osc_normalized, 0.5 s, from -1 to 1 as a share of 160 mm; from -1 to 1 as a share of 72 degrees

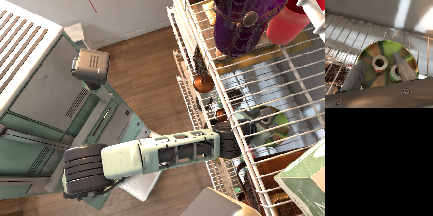R 699 361 390, 38 66 -64, 92 -34 20, 57. Camera 578 86 1124, -25 20 -95, 87 48 -12

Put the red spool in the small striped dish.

[0.018, 0.036, -0.058, 0.000, 0.000, 0.000, 0.51]
